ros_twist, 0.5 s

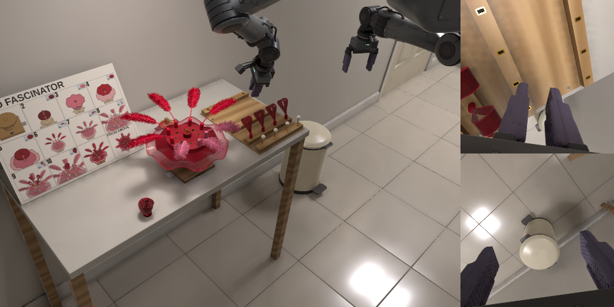R 509 -126 962, 0 0 -100, 0 100 0, 94. L 442 315 934, 33 6 -94, 94 -1 33, 22. Base. Camera -804 737 1703, 75 -21 -63, -23 -97 5

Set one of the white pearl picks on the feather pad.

right_twist: {linear: {x: 0.000, y: 0.000, z: 0.000}, angular: {x: 0.00, y: 0.00, z: 0.00}}
right_gripper: {position: 0.094}
left_twist: {linear: {x: -0.070, y: 0.002, z: -0.011}, angular: {x: -0.03, y: 0.12, z: 0.03}}
left_gripper: {position: 0.022}
cmd_vel: {linear: {x: 0.000, y: 0.000}, angular: {z: 0.000}}
